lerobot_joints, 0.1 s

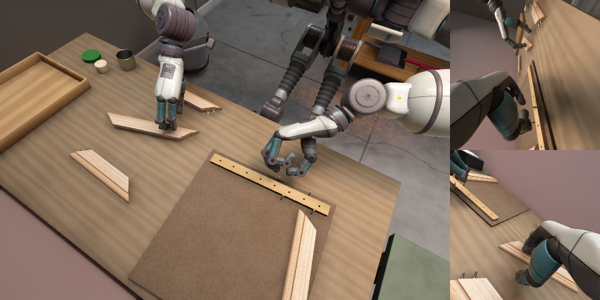R joints 136 66 -103 122 61 -52 49, 718 -227 37, 11 4 -99, 94 32 11, 52, tips 21 22 153, 30 93 155, 6 94 154. L joints 136 59 -106 128 35 -42 15, 734 128 58, 69 16 -71, -33 94 -12, 3, tips 24 -41 134, 27 -76 136, 9 -54 92. Torso joints 295. Base. Camera 1097 162 640, -49 -28 -83, -53 85 3
{"right_j1.pos": 136.4, "right_j2.pos": 66.2, "right_j3.pos": -102.9, "right_j4.pos": 122.3, "right_j5.pos": 61.4, "right_j6.pos": -52.4, "right_j7.pos": 48.7, "right_grip.pos": 43, "right_thumb_x.pos": 21.2, "right_thumb_y.pos": 21.7, "right_thumb_z.pos": 153.3, "right_index_x.pos": 29.6, "right_index_y.pos": 93.1, "right_index_z.pos": 154.7, "right_middle_x.pos": 6.1, "right_middle_y.pos": 94.3, "right_middle_z.pos": 154.5, "left_j1.pos": 136.0, "left_j2.pos": 58.5, "left_j3.pos": -106.1, "left_j4.pos": 128.4, "left_j5.pos": 35.1, "left_j6.pos": -41.9, "left_j7.pos": 15.1, "left_grip.pos": 3, "left_thumb_x.pos": 24.3, "left_thumb_y.pos": -41.0, "left_thumb_z.pos": 133.5, "left_index_x.pos": 26.5, "left_index_y.pos": -75.6, "left_index_z.pos": 136.0, "left_middle_x.pos": 8.8, "left_middle_y.pos": -54.0, "left_middle_z.pos": 92.4, "t1.pos": 294.9, "forward.pos": 0.0, "left.pos": 0.0, "turn_left.pos": 0.0}

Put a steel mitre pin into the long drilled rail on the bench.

{"right_j1.pos": 135.5, "right_j2.pos": 64.1, "right_j3.pos": -104.4, "right_j4.pos": 119.9, "right_j5.pos": 63.8, "right_j6.pos": -53.7, "right_j7.pos": 46.9, "right_grip.pos": 49, "right_thumb_x.pos": 21.4, "right_thumb_y.pos": 21.5, "right_thumb_z.pos": 153.3, "right_index_x.pos": 32.6, "right_index_y.pos": 103.2, "right_index_z.pos": 155.8, "right_middle_x.pos": 5.2, "right_middle_y.pos": 97.8, "right_middle_z.pos": 156.9, "left_j1.pos": 133.8, "left_j2.pos": 57.9, "left_j3.pos": -107.1, "left_j4.pos": 127.3, "left_j5.pos": 31.4, "left_j6.pos": -40.7, "left_j7.pos": 16.9, "left_grip.pos": 3, "left_thumb_x.pos": 24.3, "left_thumb_y.pos": -40.8, "left_thumb_z.pos": 133.5, "left_index_x.pos": 26.5, "left_index_y.pos": -75.5, "left_index_z.pos": 136.0, "left_middle_x.pos": 8.8, "left_middle_y.pos": -54.6, "left_middle_z.pos": 92.3, "t1.pos": 294.0, "forward.pos": 0.0, "left.pos": 0.0, "turn_left.pos": 0.0}
